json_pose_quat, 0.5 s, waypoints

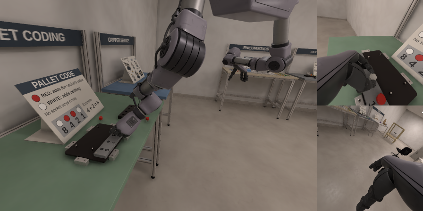R 330 -511 1060, 12 -4 -99, -31 -95 0, 96, tips 15 -12 123, 26 105 124, 5 106 125, -16 106 122, -40 102 103. L 177 489 911, 60 36 -71, 64 -76 15, 7, tips 14 -30 124, 22 -59 125, 5 -45 63, -12 -42 56, -28 -40 51. Base. Camera -431 597 1301, 81 -44 -39, -46 -89 6
{"right": {"position": [0.330, -0.511, 1.060], "rotation": [0.008, 0.986, -0.157, 0.064], "gripper": 0.096, "thumb": [0.015, -0.012, 0.123], "index": [0.026, 0.105, 0.124], "middle": [0.005, 0.106, 0.125], "ring": [-0.016, 0.106, 0.122], "little": [-0.040, 0.102, 0.103]}, "left": {"position": [0.177, 0.489, 0.911], "rotation": [0.062, -0.860, -0.343, -0.373], "gripper": 0.007, "thumb": [0.014, -0.030, 0.124], "index": [0.022, -0.059, 0.125], "middle": [0.005, -0.045, 0.063], "ring": [-0.012, -0.042, 0.056], "little": [-0.028, -0.040, 0.051]}, "base": [0.000, 0.000, 0.000]}

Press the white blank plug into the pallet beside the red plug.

{"right": {"position": [0.330, -0.512, 1.060]}, "left": {"position": [0.178, 0.488, 0.901], "gripper": 0.000, "thumb": [0.018, -0.049, 0.118], "index": [0.020, -0.042, 0.118], "middle": [0.005, -0.044, 0.063], "ring": [-0.012, -0.043, 0.056], "little": [-0.027, -0.040, 0.051]}}
